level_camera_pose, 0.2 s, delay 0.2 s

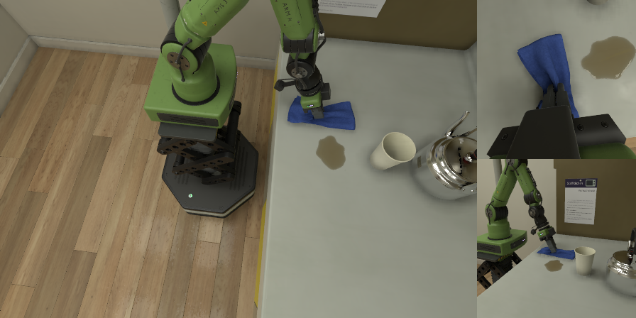R 248 682 430, 43 90 -8, -17 0 -99, 7. Camera 706, 0 93 38, 100 0 0
R562670357543590492483500401007

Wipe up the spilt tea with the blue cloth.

R561671357543590492482500402005
